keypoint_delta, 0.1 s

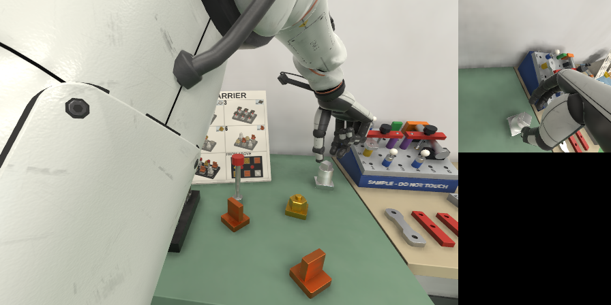R 287 251 571, -1 100 0, 86 1 51, 54, tips 22 29 177, 34 104 178, 9 104 178, -14 57 94, -31 55 84. Base. Camera 1180, 0 40 92, 100 1 0

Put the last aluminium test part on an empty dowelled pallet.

R500503500t500500500r500500500l500500500 B500500500
